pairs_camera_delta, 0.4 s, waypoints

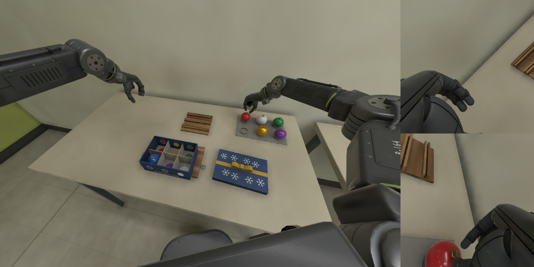R 254 -124 708, 0 66 75, -65 -57 50, 7, tips 13 25 104, 13 53 106, 6 36 62, -9 34 56, -18 33 50. L -254 -148 538, 0 66 75, -29 72 -63, 38, tips 13 -14 104, 20 -64 105, 5 -64 105, -8 -34 56, -18 -33 50. Base. Camera 527, 0 -66 -75

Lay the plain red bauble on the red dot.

R: position x=-1 y=+10 z=+10 grip=-7 thumb thumb_x=+0 thumb_y=+4 thumb_z=+0 index index_x=+1 index_y=-7 index_z=+0 middle middle_x=+0 middle_y=+0 middle_z=+0 ring ring_x=+0 ring_y=+0 ring_z=-1 little little_x=+0 little_y=+0 little_z=+0 | L: position x=+0 y=+0 z=+0 grip=+1 thumb thumb_x=+0 thumb_y=+0 thumb_z=+0 index index_x=+0 index_y=+0 index_z=+0 middle middle_x=+0 middle_y=+1 middle_z=+0 ring ring_x=+0 ring_y=+0 ring_z=+1 little little_x=+0 little_y=+0 little_z=+0 | base forward=+0 left=+0 turn_left=+0.0
